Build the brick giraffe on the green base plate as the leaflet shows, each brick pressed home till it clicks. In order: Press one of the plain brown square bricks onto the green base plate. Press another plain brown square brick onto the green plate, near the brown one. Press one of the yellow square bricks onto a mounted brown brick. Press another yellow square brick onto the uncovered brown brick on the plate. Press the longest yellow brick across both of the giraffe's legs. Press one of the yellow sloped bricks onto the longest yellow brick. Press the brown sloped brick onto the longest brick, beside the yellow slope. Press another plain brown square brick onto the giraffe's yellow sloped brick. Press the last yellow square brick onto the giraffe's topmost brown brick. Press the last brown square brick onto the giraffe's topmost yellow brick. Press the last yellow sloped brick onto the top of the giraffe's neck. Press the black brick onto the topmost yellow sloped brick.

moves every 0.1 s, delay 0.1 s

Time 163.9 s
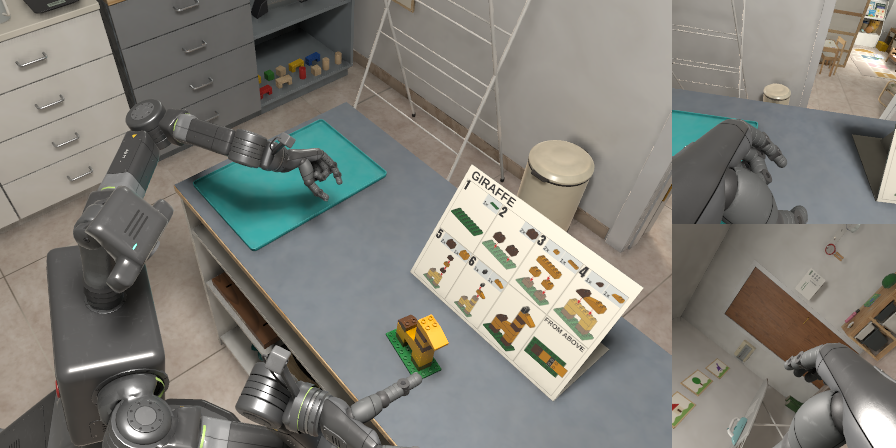C548 R533688337597494525524489404096t515488623i521606624m504606625r487607622l472604602e501770354 L498753510560573467452499412029t515483624i515423625m506456574r490460566l478461559e389736541

L473508548500490501500
L473508549501490500500
L473509548501490500500
L473510547500491500500
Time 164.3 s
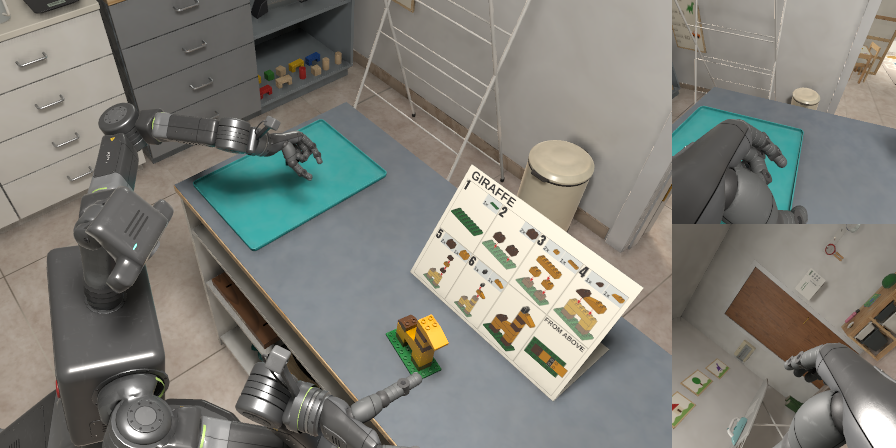C548 R533688337597494525524489404096t515488623i521606624m504606625r487607622l472604602e501770354 L487757531564573476465499406029t515483624i515423625m506456574r490460566l478461559e374739541

L473511548500491500500
L473513548501490500500
L474514546501490500500
L475517545500490500500
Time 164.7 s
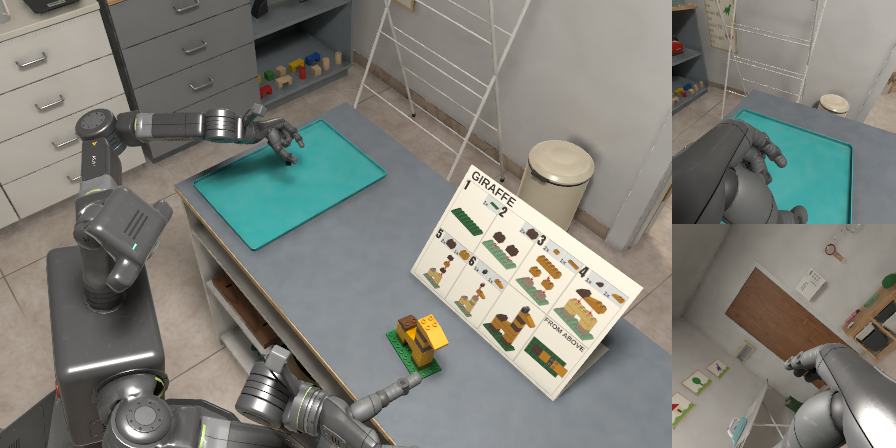C548 R533688337597494525524489404096t515488623i521606624m504606625r487607622l472604602e501770354 L477762551566573485478500402029t515483624i515423625m506456574r490460566l478461559e361741538

L476521544500490500500
L477526540501490500500
L481528533501491500500
L487527521500493500500
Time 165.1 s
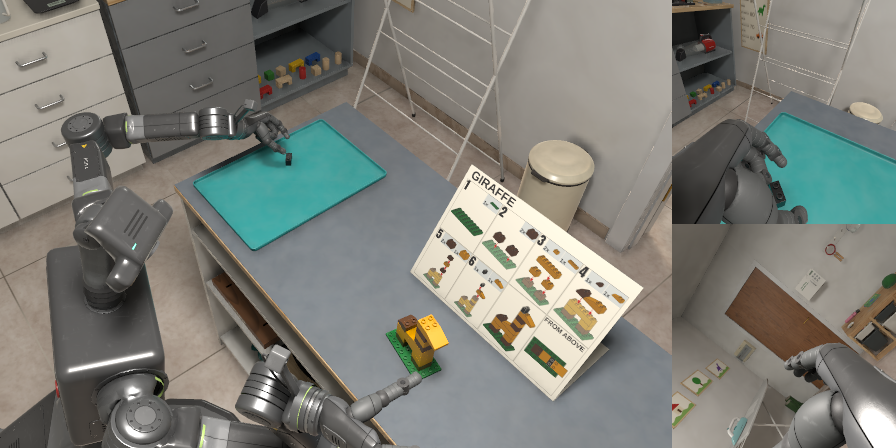C548 R533688337597494525524489404096t515488623i521606624m504606625r487607622l472604602e501770354 L467773569568573494491500400029t515483624i515423625m506456574r490460566l478461559e354742536

L493521509500495500500
L497511502
L499502499
hold
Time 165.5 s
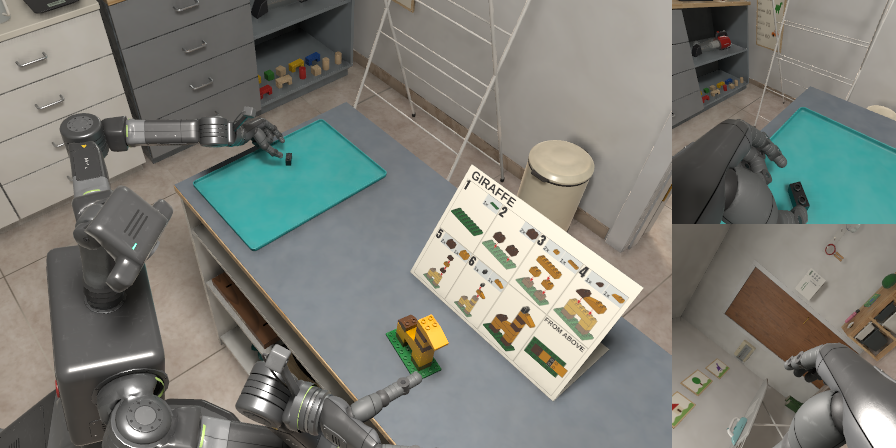C548 R533688337597494525524489404096t515488623i521606624m504606625r487607622l472604602e501770354 L466779572568573497496500400029t515483624i515423625m506456574r490460566l478461559e354742535

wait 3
L500498498
L501497497
hold
hold
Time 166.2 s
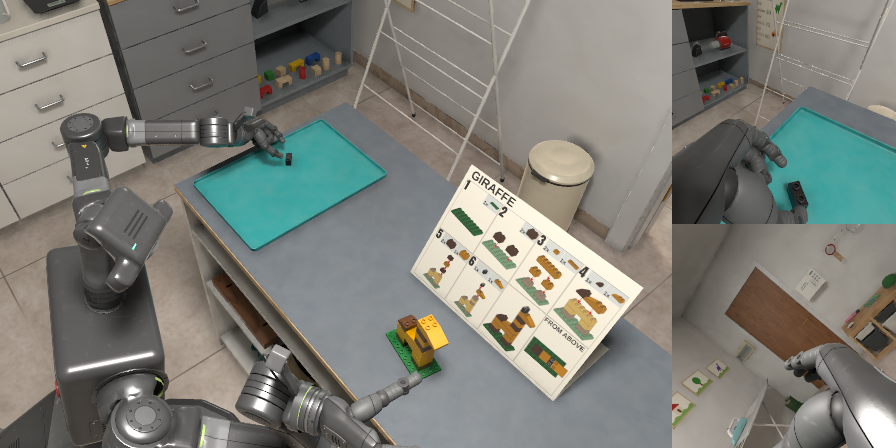C548 R533688337597494525524489404096t515488623i521606624m504606625r487607622l472604602e501770354 L466779571568573497496500400029t515483624i515423625m506456574r490460566l478461559e354742536

hold
L505506499
L510514499
L511517499500499499500
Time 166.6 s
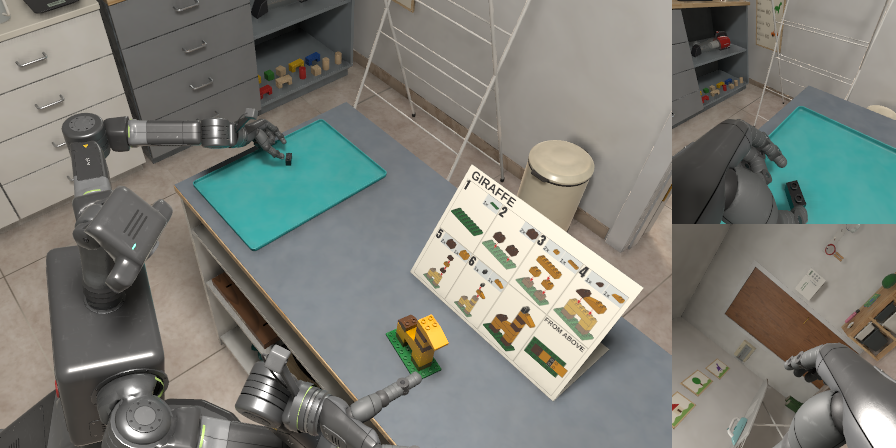C548 R533688337597494525524489404096t515488623i521606624m504606625r487607622l472604602e501770354 L468782571568573497496500400029t515483624i515423625m506456574r490460566l478461559e356742536

L507514499
L502512499
L500508499
L499504499
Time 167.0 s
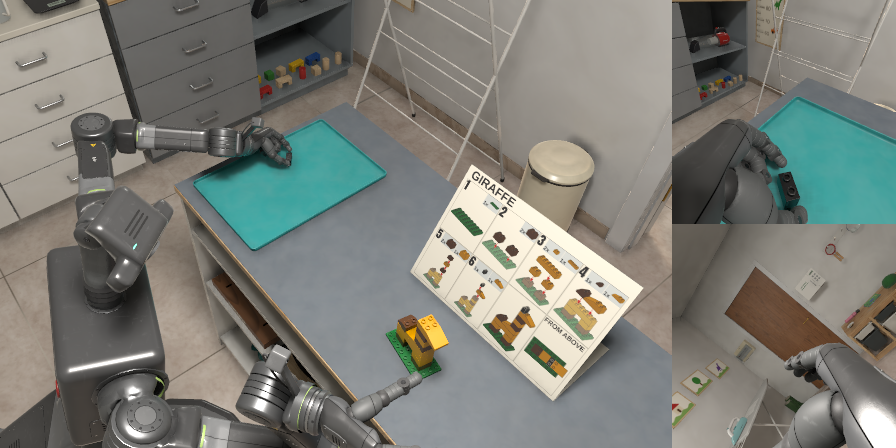C548 R533688337597494525524489404096t515488623i521606624m504606625r487607622l472604602e501770354 L470788571569573498497500400029t515483624i515423625m506456574r490460566l478461559e359743537

hold
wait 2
Lt499495500i500506500
Lt499489500i500511500
Lt500489500i501511500
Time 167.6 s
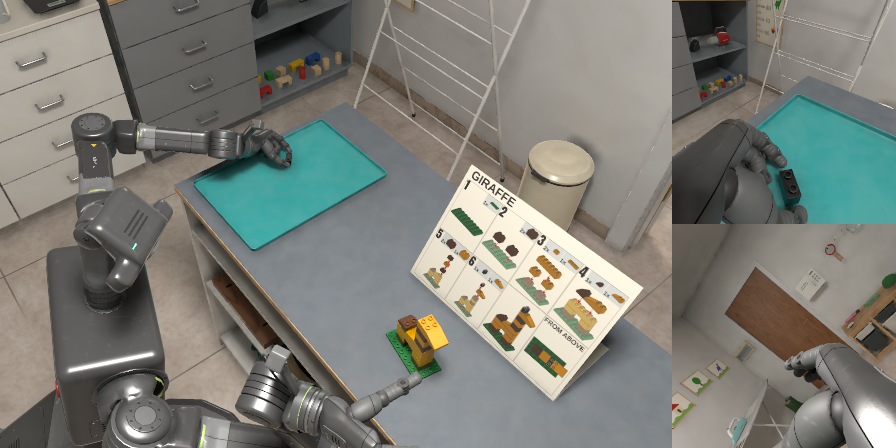C548 R533688337597494525524489404096t515488623i521606624m504606625r487607622l472604602e501770354 L470788571569573498497500400024t515481624i515426625m506456574r490460566l478461559e359743537

Lt501497500i501504499
Lt501494499i501507498m500500497r500500498l501500498
Lt501488497i501512496r500500497
L500491498500501500500t501487497i501512497m500500497r500500497l501500497
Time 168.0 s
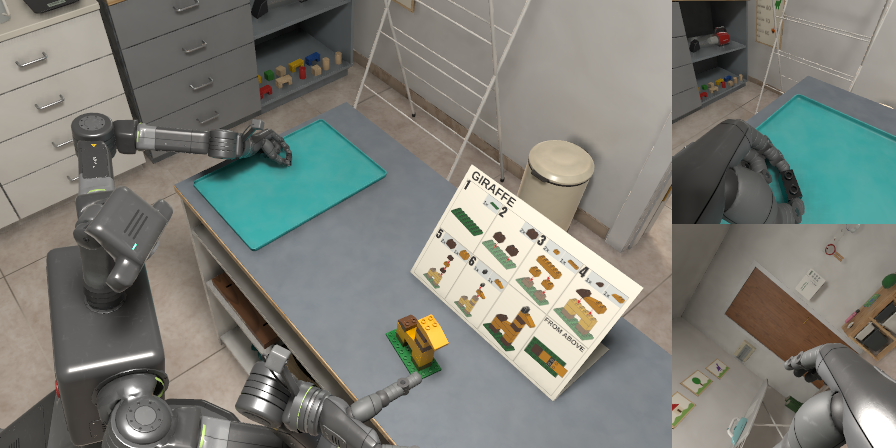C548 R533688337597494525524489404096t515488623i521606624m504606625r487607622l472604602e501770354 L470788571569573498497500400016t515475624i515432625m507456573r490460565l479461558e359743537

L500478498500502500500t501487497i502512497m500500497r500500497
L504466491501504500500m500500497r500500497l500500498
L510459480501506500500m500500497r500500497l500500498
L516459468500509500500m500500497r500500497l500499498
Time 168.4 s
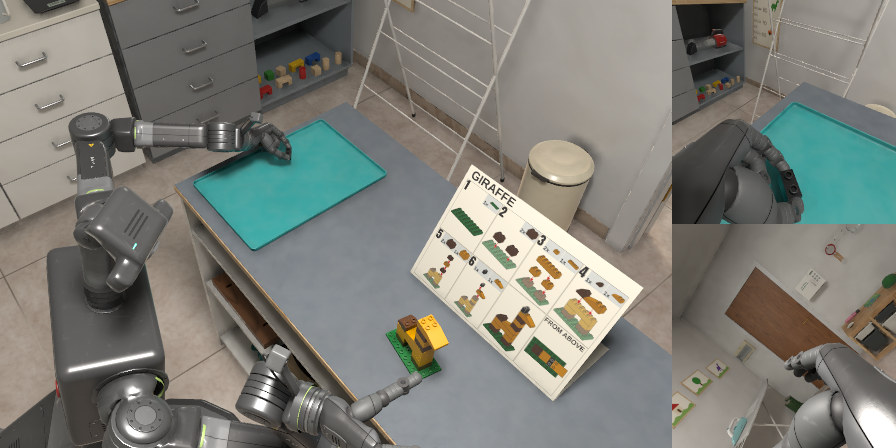C548 R533688337597494525524489404096t515488623i521606624m504606625r487607622l472604602e501770354 L471779569569573495493500400015t515474624i516433625m507456569r490460561l479460555e358742537

L520464460500510500500
L521471455500510500500m500500497r500499497l500499498
L522475453500510500500
L523478453500510500500t501487497m500500497l500499498e524495507
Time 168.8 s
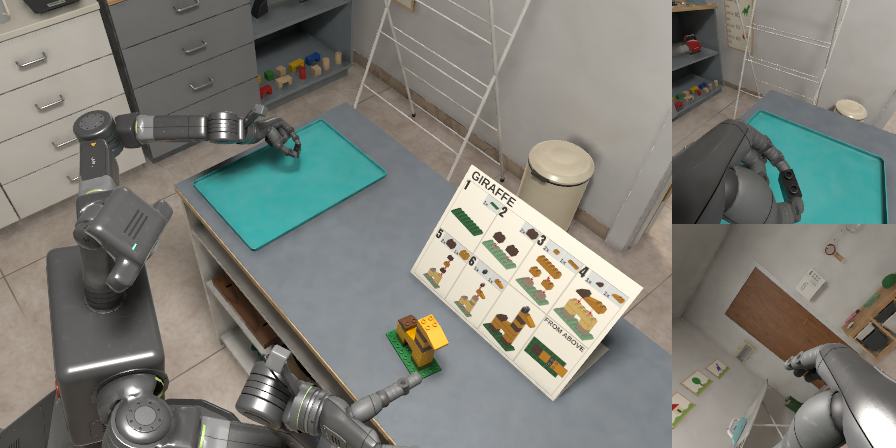C548 R533688337597494525524489404096t515488623i521606624m504606625r487607622l472604602e501770354 L480765552567573486479500402015t515474624i516433625m507456565r490460558l479459553e365742539

L524480452500509500500e527493506
L524481452500509500500i501512497m500499498r500499499l500499499e530492505
L524484450500510500500e532494504
L524485451500510499500e534492502
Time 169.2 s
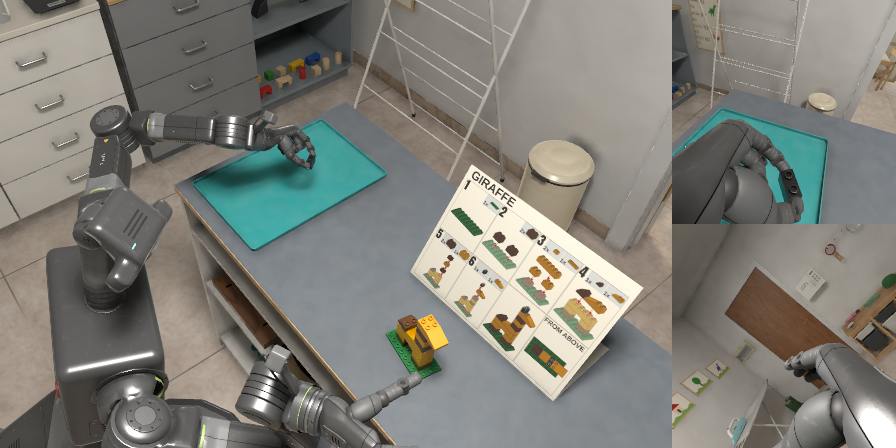C548 R533688337597494525524489404096t515488623i521606624m504606625r487607622l472604602e501770354 L490758533564573477466500406015t515474624i516433625m507456563r490459556l478458551e377739541

L525486450500510499500r499498499
L525486450500510500500
L524488450499510500500
L525488450500510500500
